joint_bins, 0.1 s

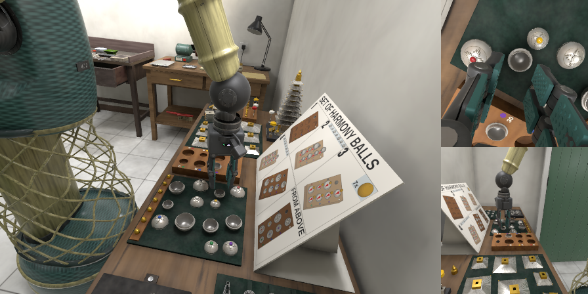R joints 136 1 -2 111 2 -24 74, 692 -241 61, 0 0 -100, -98 -21 0, 34. Torso joints 578. Camera 705 -696 429, -4 86 -52, 99 10 8

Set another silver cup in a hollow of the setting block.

128 127 128 128 130 128 131 78 128
